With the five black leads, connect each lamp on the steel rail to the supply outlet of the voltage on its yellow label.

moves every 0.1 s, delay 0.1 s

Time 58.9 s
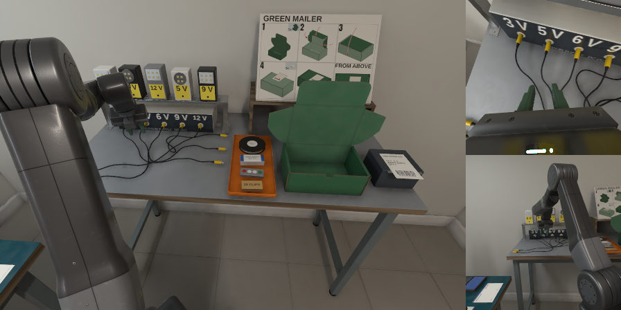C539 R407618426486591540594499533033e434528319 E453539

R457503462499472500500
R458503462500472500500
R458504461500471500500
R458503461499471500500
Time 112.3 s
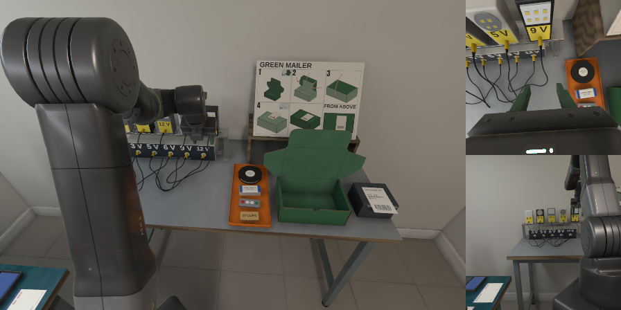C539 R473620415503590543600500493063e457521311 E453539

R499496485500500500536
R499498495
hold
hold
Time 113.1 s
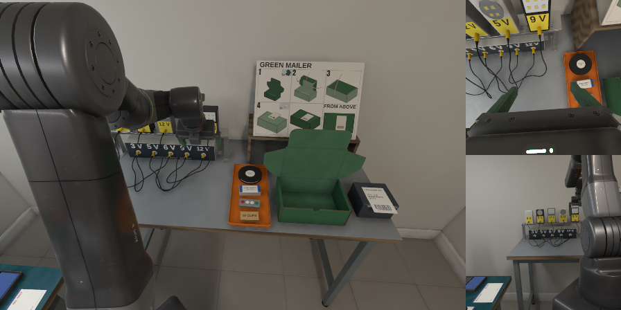C539 R472618408503591542600500493109e456518305 E453539

hold
hold
hold
hold
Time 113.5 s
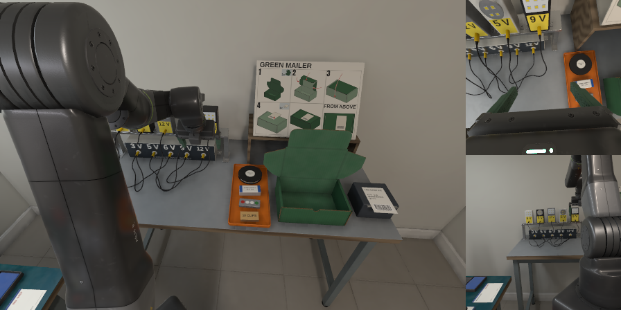C539 R472618408503591542600500493109e456518305 E453539

done
